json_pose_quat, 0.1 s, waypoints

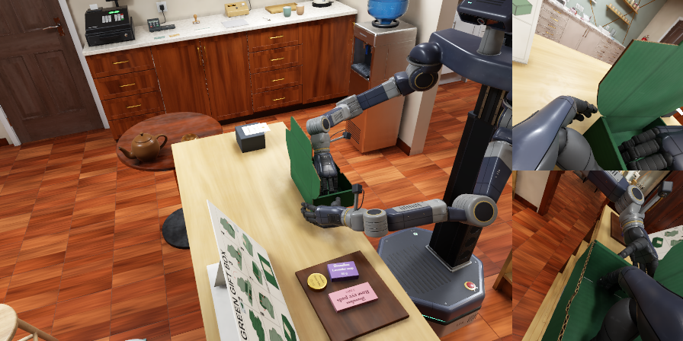R 556 -72 24, 1 5 -100, 26 96 6, 96, tips 15 -12 123, 21 101 126, 4 103 126, -12 107 122, -28 105 102. L 639 9 54, -27 -89 -37, -96 25 10, 96, tips 13 14 122, 21 -105 124, 4 -106 125, -12 -107 122, -28 -103 103. Base. Camera 1141 833 914, -26 -76 -60, -93 37 -7
{"right": {"position": [0.556, -0.072, 0.024], "rotation": [0.004, 0.130, 0.991, 0.028], "gripper": 0.096, "thumb": [0.015, -0.012, 0.123], "index": [0.021, 0.101, 0.126], "middle": [0.004, 0.103, 0.126], "ring": [-0.012, 0.107, 0.122], "little": [-0.028, 0.105, 0.102]}, "left": {"position": [0.639, 0.009, 0.054], "rotation": [0.467, 0.529, -0.638, 0.309], "gripper": 0.096, "thumb": [0.013, 0.014, 0.122], "index": [0.021, -0.105, 0.124], "middle": [0.004, -0.106, 0.125], "ring": [-0.012, -0.107, 0.122], "little": [-0.028, -0.103, 0.103]}, "base": [0.000, 0.000, 0.000]}

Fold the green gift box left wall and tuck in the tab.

{"right": {"position": [0.556, -0.062, 0.025], "rotation": [0.004, 0.128, 0.991, 0.026], "thumb": [0.015, -0.011, 0.123], "index": [0.021, 0.109, 0.123], "middle": [0.004, 0.107, 0.125], "ring": [-0.012, 0.107, 0.121]}, "left": {"position": [0.637, 0.002, 0.053], "rotation": [0.468, 0.530, -0.637, 0.306], "thumb": [0.016, 0.011, 0.123], "middle": [0.004, -0.107, 0.126], "ring": [-0.013, -0.107, 0.122]}}
